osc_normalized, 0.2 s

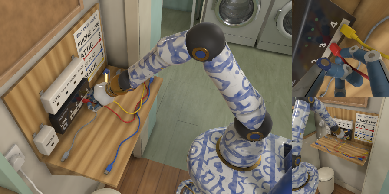R 662 -10 61, 72 -1 -70, -70 -1 -72, 15, tips 0 28 101, 8 4 142, -9 4 142. Base. Camera 223 568 827, 22 -65 -73, -95 -33 0

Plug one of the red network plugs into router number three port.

[0.000, 0.000, 0.000, 0.000, 0.000, 0.000, 0.91, 0.000, 0.003, 0.006, 0.073, 0.031, 0.028, -0.077, 0.030, 0.029, 0.000, 0.000, 0.000]
